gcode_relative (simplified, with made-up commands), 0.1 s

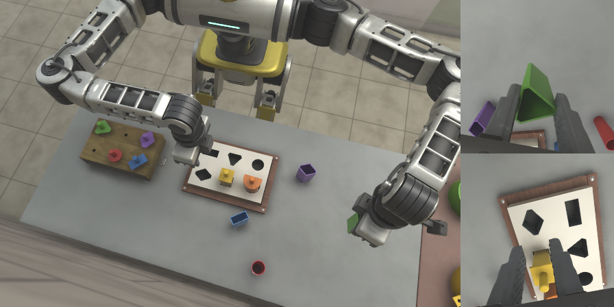R 379 -5 156, 1 1 -100, -100 5 -1, 26. L 456 391 197, 0 0 -100, 94 -35 0, 35. Base. Camera 635 169 895, -35 -12 -93, -25 97 -3

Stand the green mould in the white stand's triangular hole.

T1 G91 G1 X-3.5 Y-22.5 Z0.2 A0.0 B0.0 C0.3 S26.3
T2 G91 G1 X-7.9 Y-18.2 Z2.7 A-0.1 B0.0 C7.3 S31.9
